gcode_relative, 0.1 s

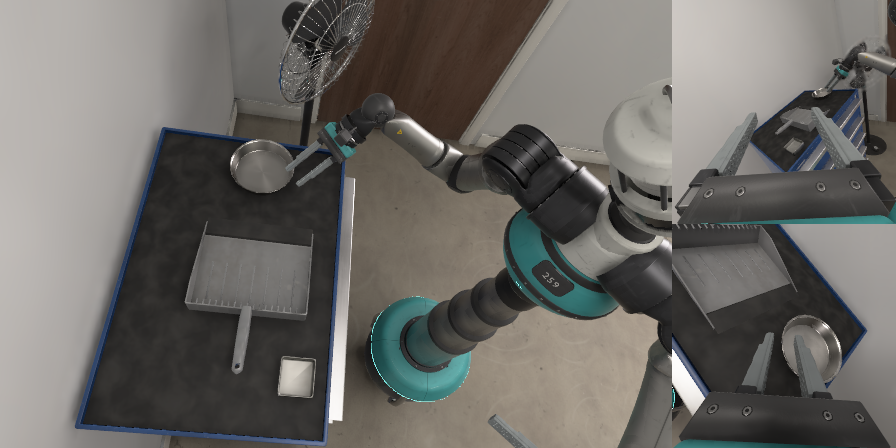R 219 -506 91, 75 -20 -64, 1 -95 31, 30. L 387 78 317, 10 -99 -7, -95 -7 -31, 80. Camera 603 -122 958, -38 -24 -89, -74 65 14

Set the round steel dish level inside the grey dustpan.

T1 G91 G1 X1.4 Y-0.7 Z-2.1
